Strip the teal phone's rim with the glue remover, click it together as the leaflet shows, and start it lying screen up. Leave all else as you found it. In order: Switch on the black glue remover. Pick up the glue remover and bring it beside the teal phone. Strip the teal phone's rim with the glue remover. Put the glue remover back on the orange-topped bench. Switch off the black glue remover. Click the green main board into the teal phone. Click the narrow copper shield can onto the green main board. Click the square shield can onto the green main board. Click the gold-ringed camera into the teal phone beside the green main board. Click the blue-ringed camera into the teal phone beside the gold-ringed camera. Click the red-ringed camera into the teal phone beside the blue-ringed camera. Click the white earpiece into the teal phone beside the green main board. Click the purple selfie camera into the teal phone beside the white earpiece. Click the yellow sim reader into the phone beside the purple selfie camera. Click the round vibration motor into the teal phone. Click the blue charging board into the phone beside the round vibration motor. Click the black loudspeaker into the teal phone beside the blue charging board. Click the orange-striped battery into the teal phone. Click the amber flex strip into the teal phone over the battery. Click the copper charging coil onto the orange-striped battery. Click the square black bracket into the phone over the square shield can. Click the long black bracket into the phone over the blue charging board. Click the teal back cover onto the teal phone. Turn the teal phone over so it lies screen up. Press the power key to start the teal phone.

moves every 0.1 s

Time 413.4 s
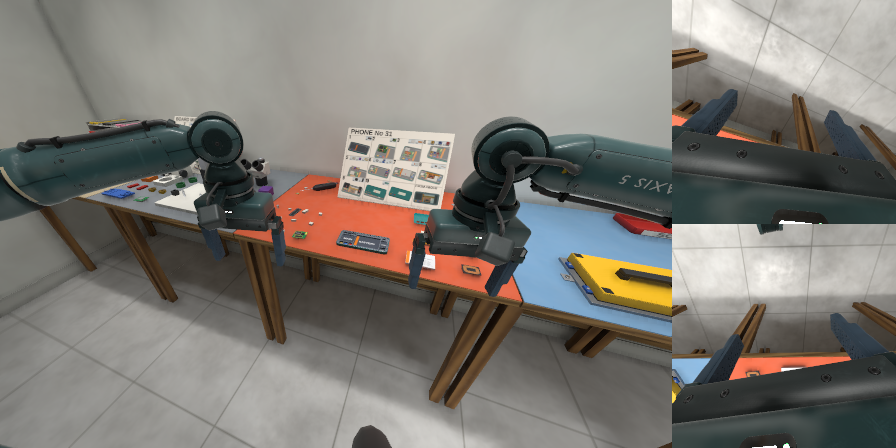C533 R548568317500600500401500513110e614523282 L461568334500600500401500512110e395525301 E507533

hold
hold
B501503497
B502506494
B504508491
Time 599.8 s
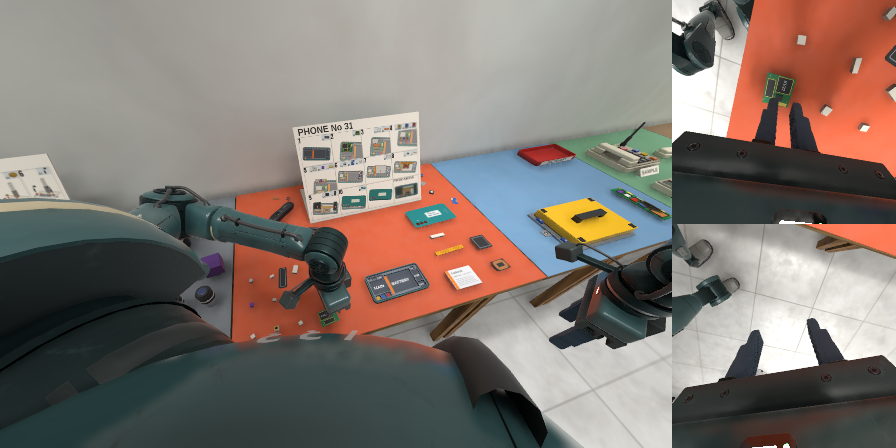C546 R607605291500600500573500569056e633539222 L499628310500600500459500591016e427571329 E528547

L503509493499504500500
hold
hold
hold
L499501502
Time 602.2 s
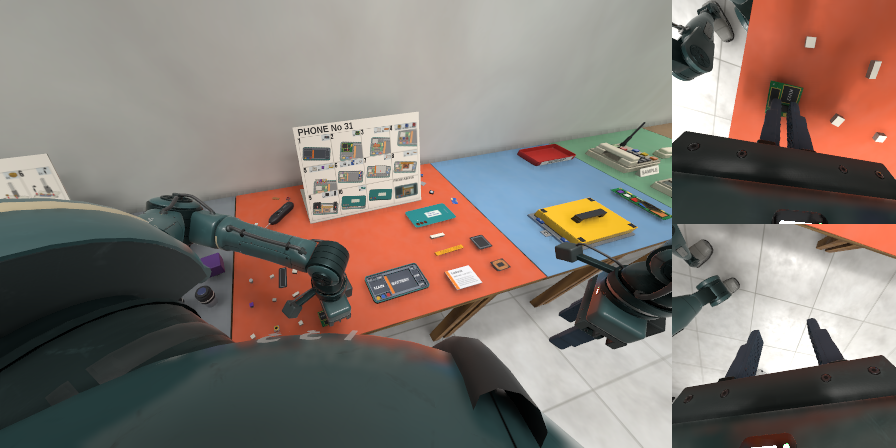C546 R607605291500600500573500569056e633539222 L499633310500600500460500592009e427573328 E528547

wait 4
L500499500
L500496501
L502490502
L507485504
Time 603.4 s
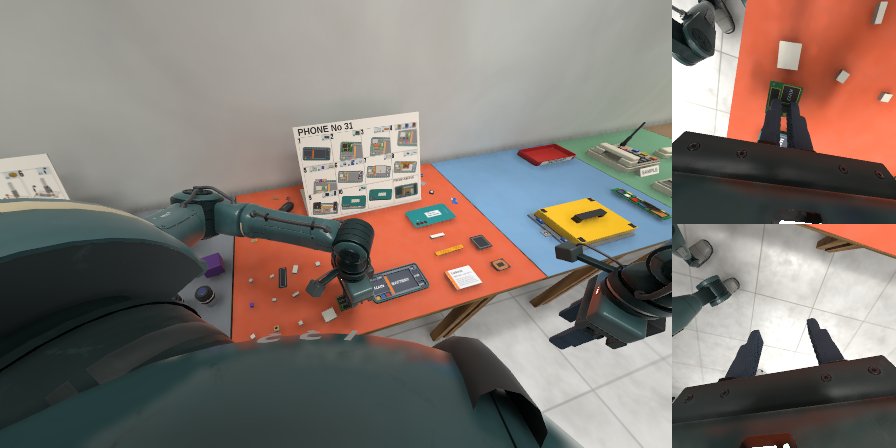C546 R607605291500600500573500569056e633539222 L512626317500600500462500592009e437573332 E528547

L544499524500503499500e539498509
L542501523500503499500
L536504520500503499500
L530506516500503499500
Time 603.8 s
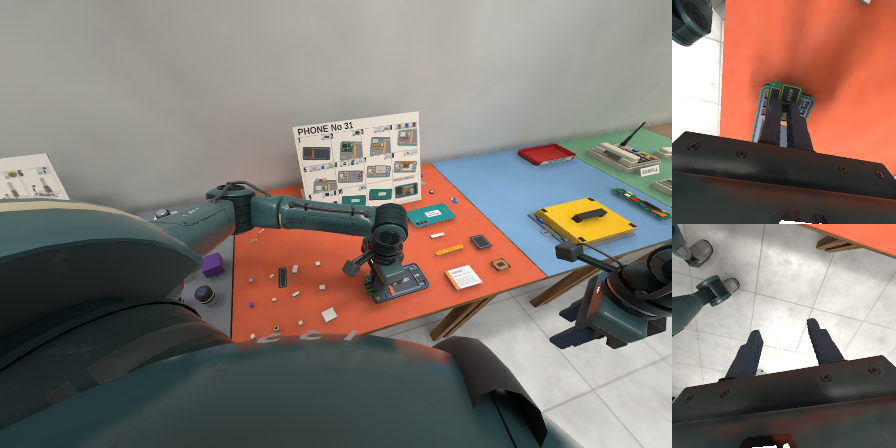C546 R607605291500600500573500569056e633539222 L529627326500600499466501594009e453572335 E528547

L520509511501503499500
L511510507
L504508503
hold
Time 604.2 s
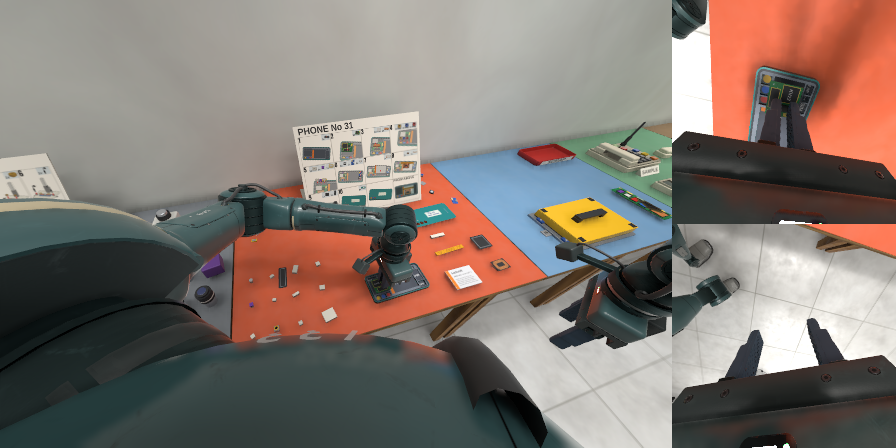C546 R607605291500600500573500569056e633539222 L533630329501600500468501595009e458573334 E528547

hold
L500500500
hold
L499502501500501501500
L498504502
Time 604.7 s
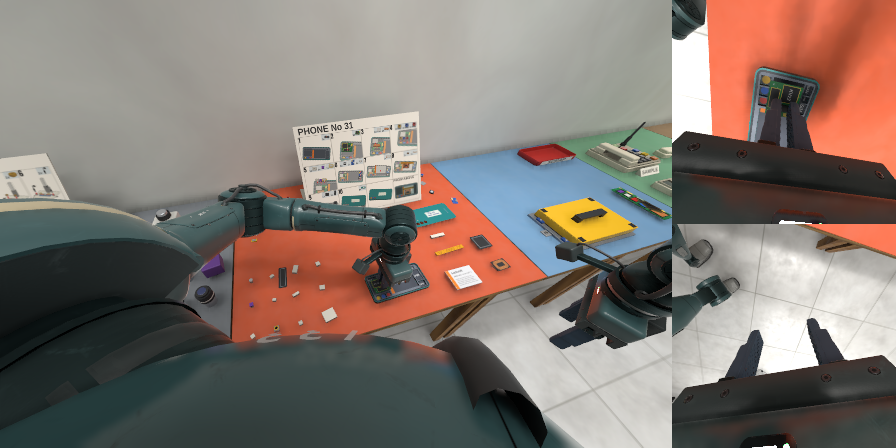C546 R607605291500600500573500569056e633539222 L533631329500600500468500595009e458573334 E528547

L499506502
L499507501500500501500
L500506500
L500505500
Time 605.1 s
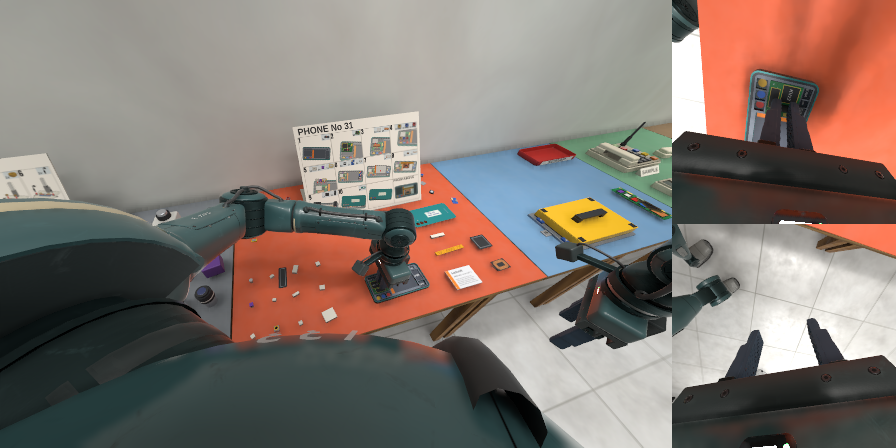C546 R607605291500600500573500569056e633539222 L532633330499600500469500595009e458574334 E528547

hold
hold
hold
L500502500
L500505500
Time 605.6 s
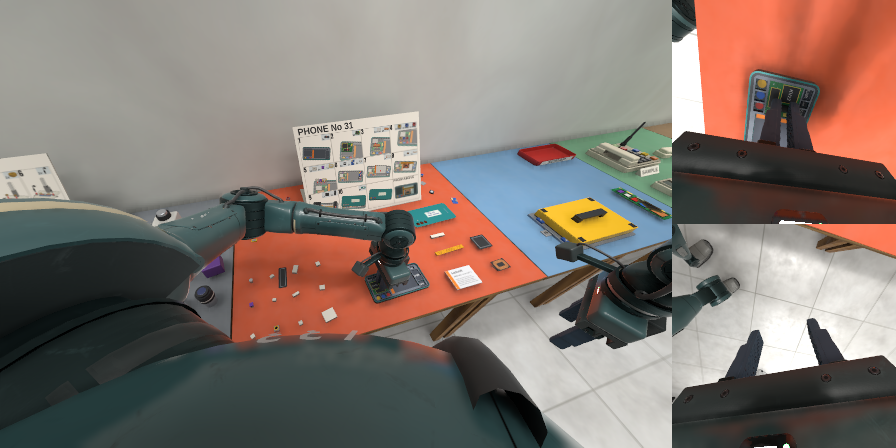C546 R607605291500600500573500569056e633539222 L532634330499600500468500595009e458574333 E528547

L500506500
L499507499
L499509499
L499511499
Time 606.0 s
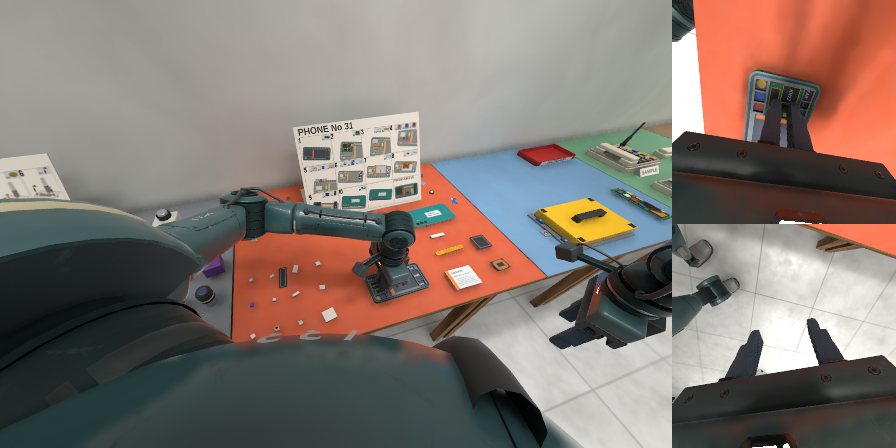C546 R607605291500600500573500569056e633539222 L533634330500600500468500595009e459574334 E528547

hold
hold
L499505499499500500505
L500500500
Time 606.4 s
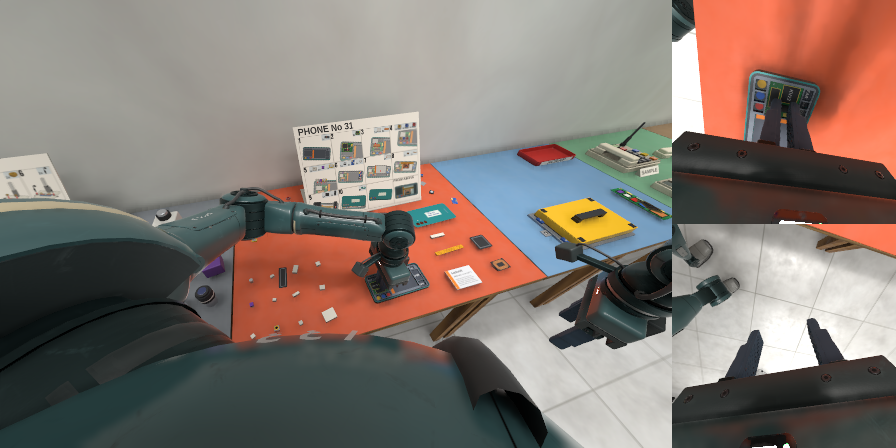C546 R607605292500600500573500569056e633539222 L533634330500600500469500595013e458574334 E528547

L500499500
hold
L500497500
L500496500
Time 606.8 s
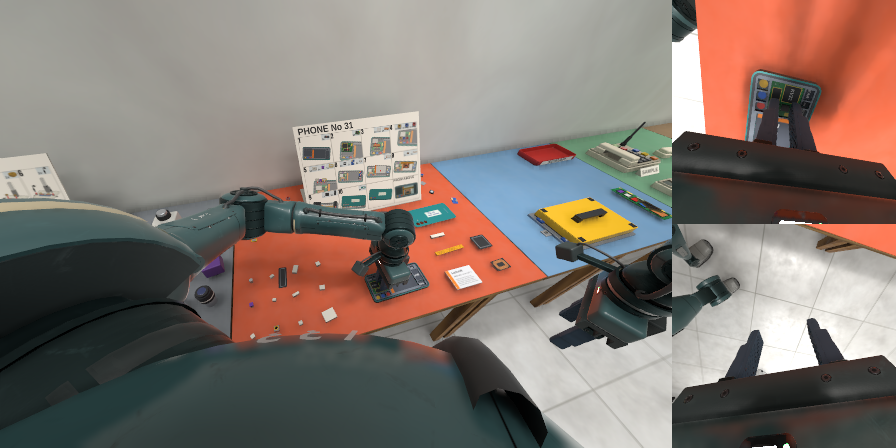C546 R607605291500600500573500569056e633539222 L533633330500600499469500595014e458574333 E528547

L500496500
hold
hold
hold
L497492502500500500519
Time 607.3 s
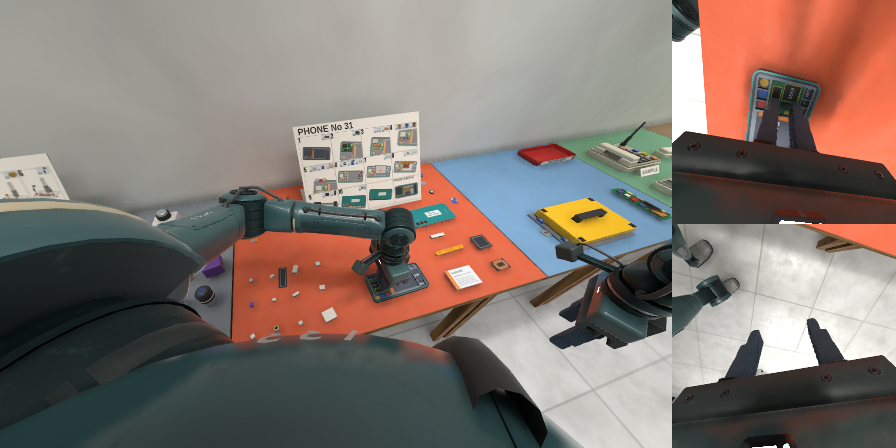C546 R607605291500600500573500569056e633539222 L533633330500600499469500595014e458574334 E528547

L491483504
L477481510501496500500
L463486516501490499500
L453492522501485498500
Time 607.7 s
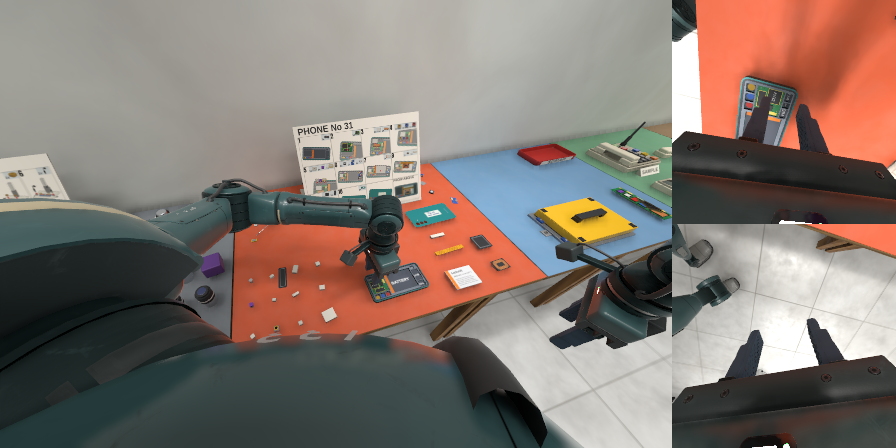C546 R607605291500600500573500569056e633539222 L524626333500600501463500593033e449571335 E528547

L450497524501482497500e445487496
L450500527501481497500
L451500529502481497500
L453500532502480497500
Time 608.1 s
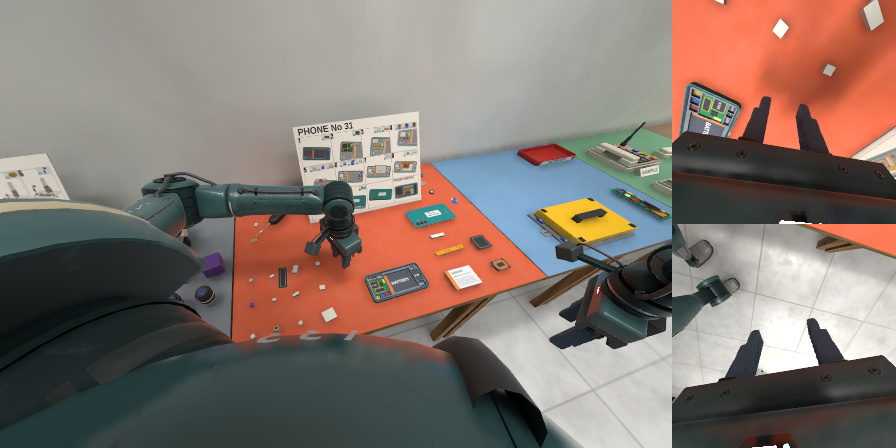C546 R607605291500600500573500569056e633539222 L503625344505600504440500580033e427566332 E528547

L454500534502480498500
L455501536503481498500
L456501538503481498500
L459500540503481498500
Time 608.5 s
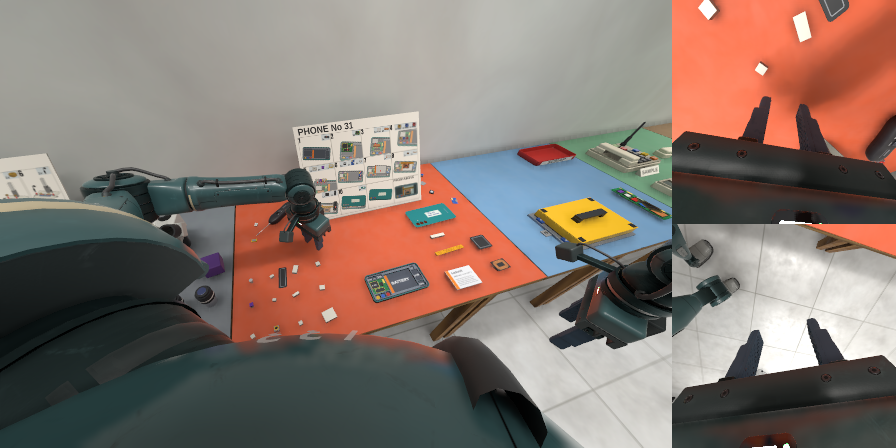C546 R607605291500600500573500569056e633539222 L484625359507599509420500560033e412560326 E528547

L460500542503481498500
L462500544503481499500
L463500546503480499500
L466500547504480499500e500495502
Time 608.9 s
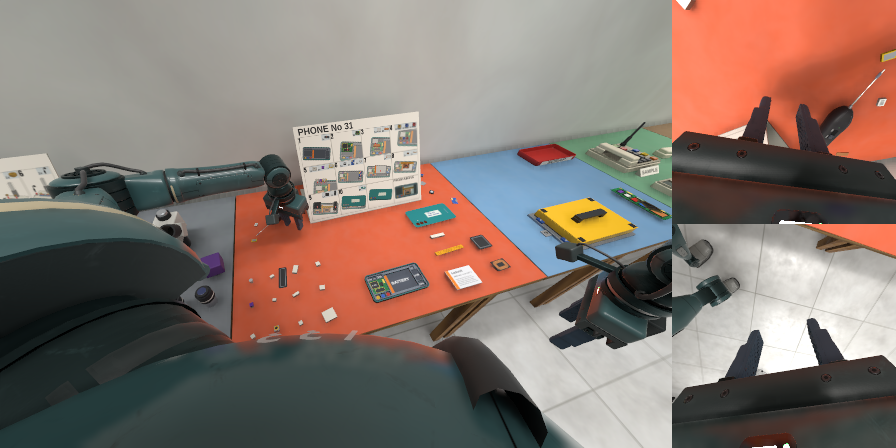C546 R607605291500600500573500569056e633539222 L468625377506599514406500535033e407556324 E528547

L468500548504481500500
L470500550504484500500
L472501551503488500500
L475501552502493500500
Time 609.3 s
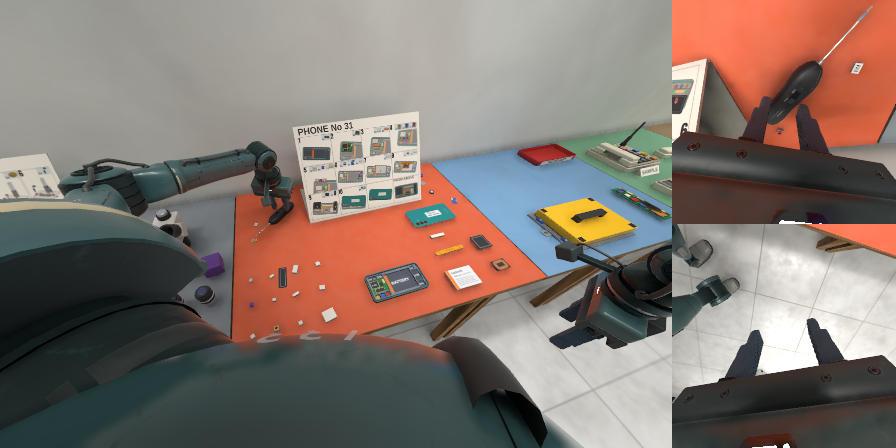C546 R607605291500600500573500569056e633539222 L455625397503598520401500512033e411557326 E528547

L478502551
L482507545
L486511537
L491515524501501501500
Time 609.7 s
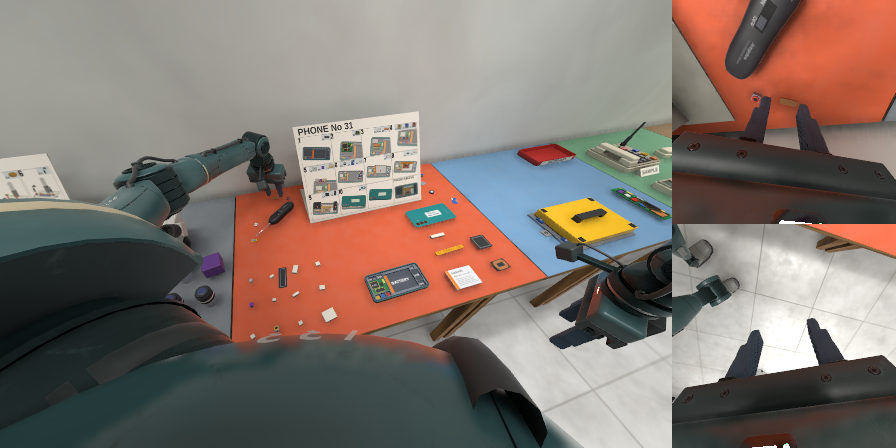C546 R607605291500600500573500569056e633539222 L446628416503598520400501509033e425560334 E528547

L496515513
L499510505
L500504502
L500501500
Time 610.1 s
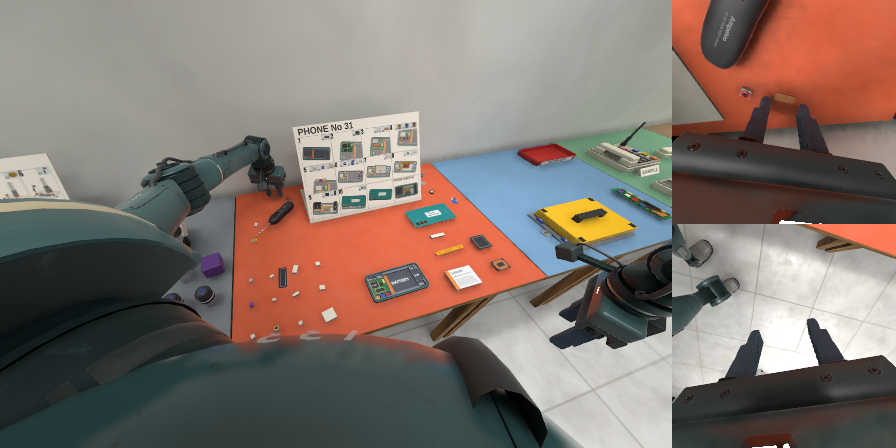C546 R607605291500600500573500569056e633539222 L445632419502598521400500510033e432561336 E528547

hold
hold
L501501500
L502503500499501500500
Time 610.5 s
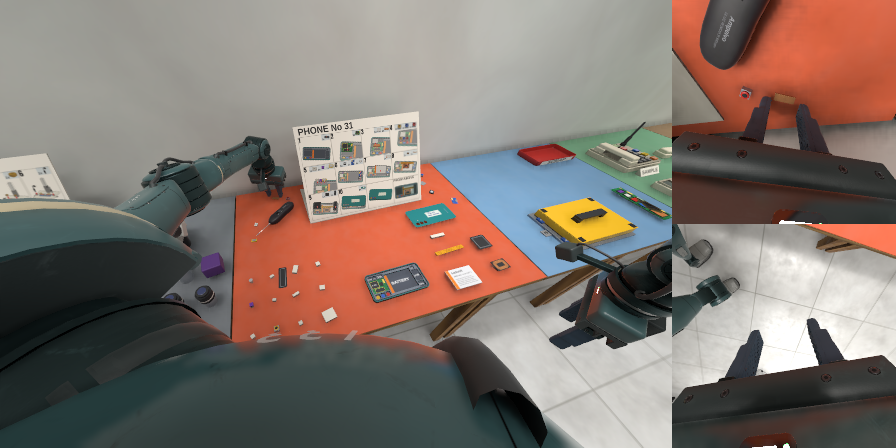C546 R607605291500600500573500569056e633539222 L445632419502598521400500510033e432561336 E528547

L502504500
L501505500500501500500
L500504500500501500500
L500504500
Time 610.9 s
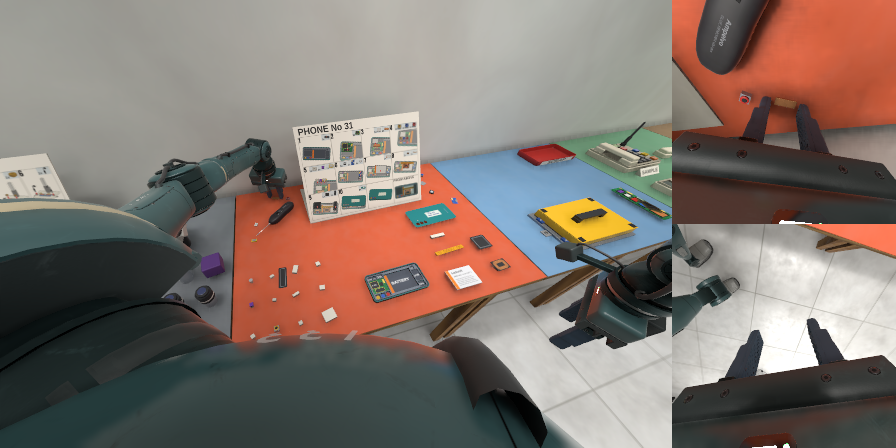C546 R607605291500600500573500569056e633539222 L445634419502598520401500511033e434562336 E528547

hold
L500502500
hold
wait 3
L500501500500500500497
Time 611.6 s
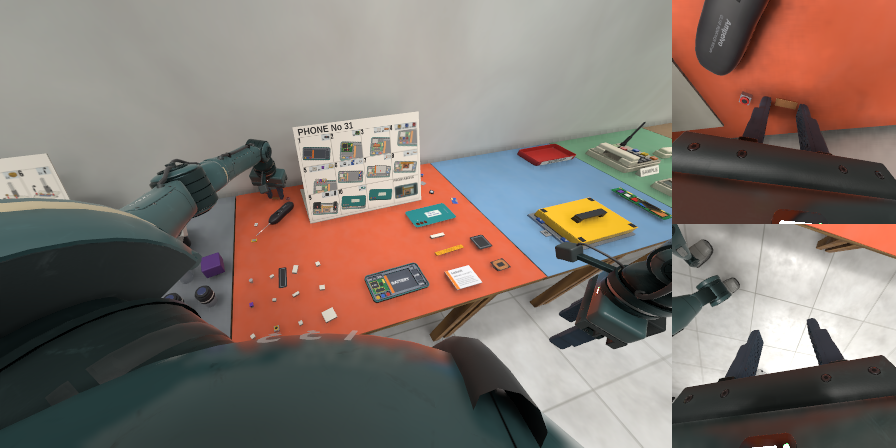C546 R607605291500600500573500569056e633539222 L446634419503598520401500511033e434562336 E528547

hold
L500501500500500500496
L499501500
L499501500500500501497
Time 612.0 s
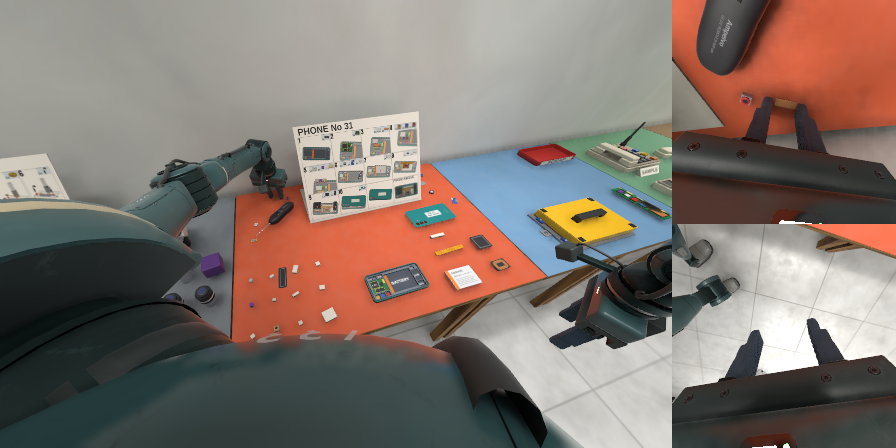C546 R607605291500600500573500569056e633539222 L446634419503598520401501512026e434562336 E528547

hold
L499501500500500500497
hold
hold
L500501500
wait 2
L500499500
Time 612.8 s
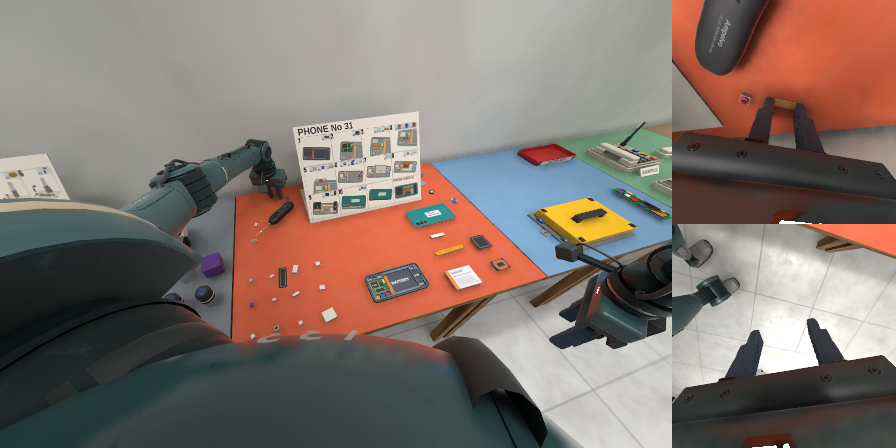C546 R607605291500600500573500569056e633539222 L445634419503598520401500511025e434562336 E528547

L501496500
L502489498
L504482494
L507480483500498500500
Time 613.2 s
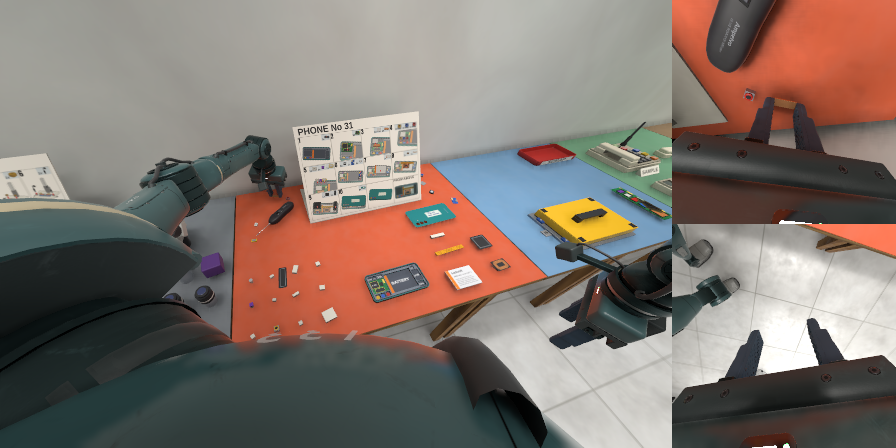C546 R607605291500600500573500569056e633539222 L446630418502598520401500511025e430561335 E528547

L512482471500497500500e461490486
L515487459500495500500
L518493452499494499500
L521498450499494499500
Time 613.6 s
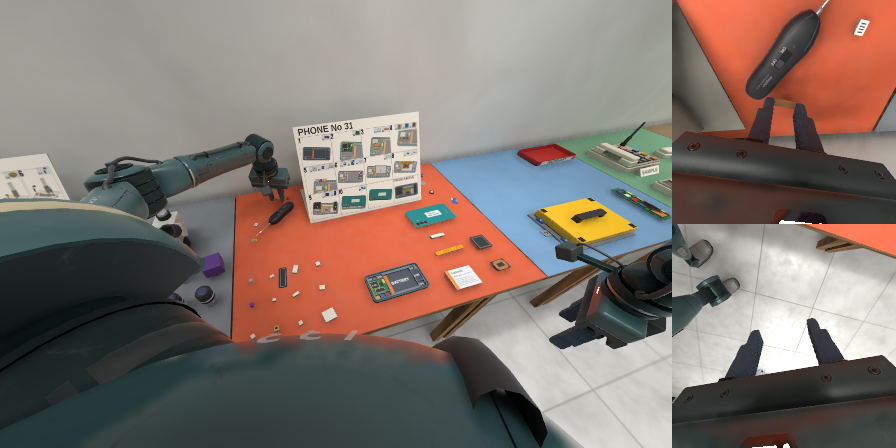C546 R607605291500600500573500569056e633539222 L452625403501598521400500505025e414557328 E528547

L523500450499494499500
L525500452499493500500
L527500453499493500500
L530501454500494500500
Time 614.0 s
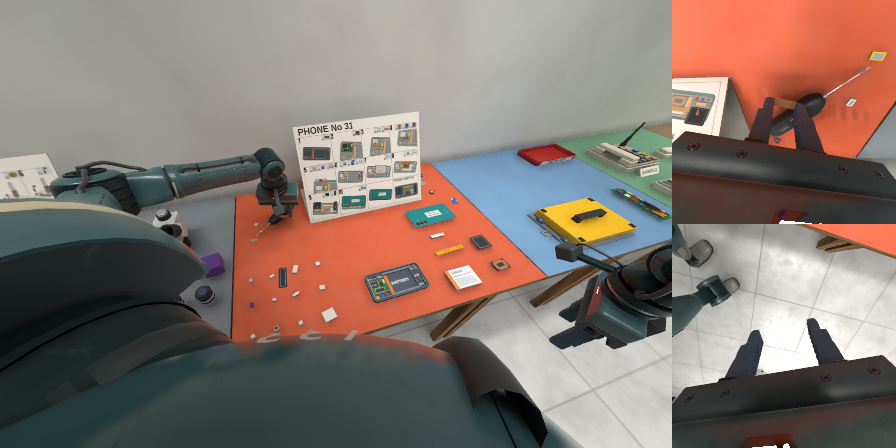C546 R607605291500600500573500569056e633539222 L462624383499598521400499496025e407556324 E528547

L531500455500494499500
L533500457499493499500
L534500458499493500500e512508506
L536500460500494500500
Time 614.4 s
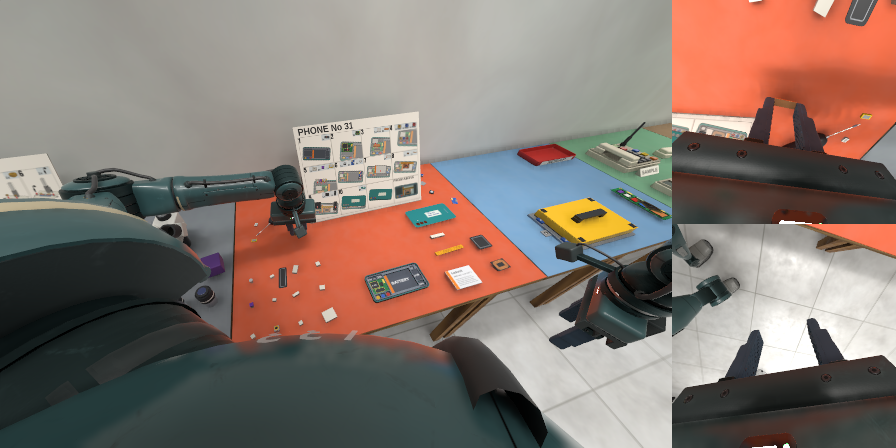C546 R607605291500600500573500569056e633539222 L476625365497598520401500486025e410559324 E528547

L537500462500494500500
L539500463499493500500
L540500464499493500500
L542500466500494500500
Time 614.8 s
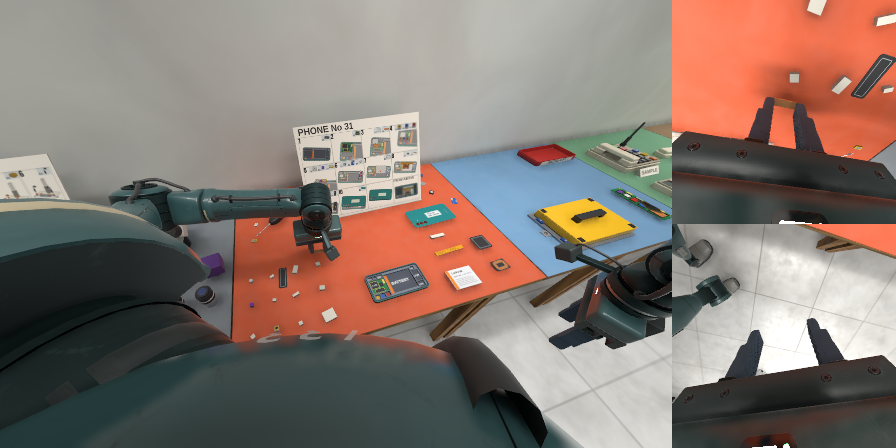C546 R607605291500600500573500569056e633539222 L492625350495598520403500477025e421567328 E528547

L543500468500494500500e543520509
L545500470500494500500e546518508
L546500472500495500500
L546501474
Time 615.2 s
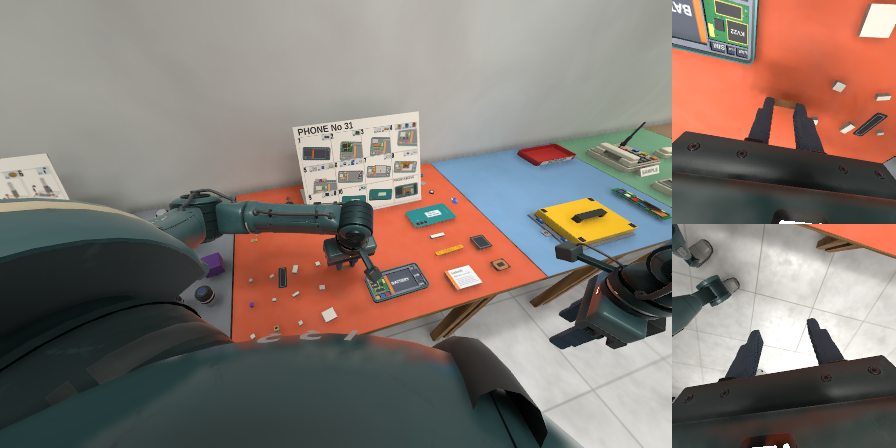C546 R607605291500600500573500569056e633539222 L510625337493598520405499469025e440575331 E528547

L546501476
L541505480
L534509484
L522512490
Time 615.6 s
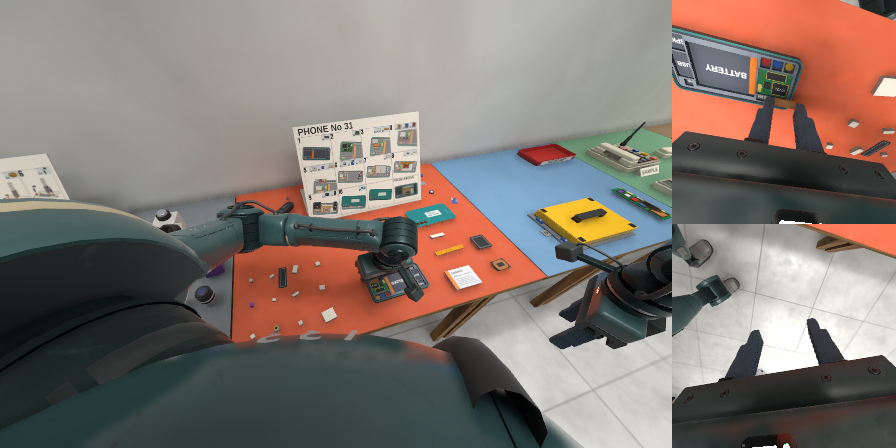C546 R607605291500600500573500569056e633539222 L527627329493598520405499469025e458581329 E528547

L512514494
L505510498e503501499
L502504499
hold
